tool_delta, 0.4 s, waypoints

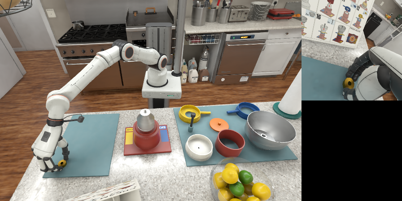R -440 703 405, 0 100 -1, -34 -1 -94, 29, tips 22 40 177, 34 89 178, 9 90 178, -14 57 94, -31 55 85. Base. Camera 1653, -2 64 77, 100 3 0

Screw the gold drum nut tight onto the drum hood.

R500500491500500500483t501514496i499494497m500495497r500500493l502501493 B500500500
